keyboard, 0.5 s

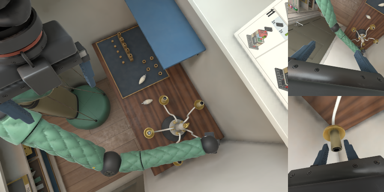R 436 989 -36, 47 88 4, -8 -1 100, 43. L -145 283 67, -3 96 -29, 77 20 61, 110. Base. Camera 1215, 2 97 24, 100 -2 0

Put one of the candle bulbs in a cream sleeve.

R> a43 r95 w23 k1 q2 L> a1 s1
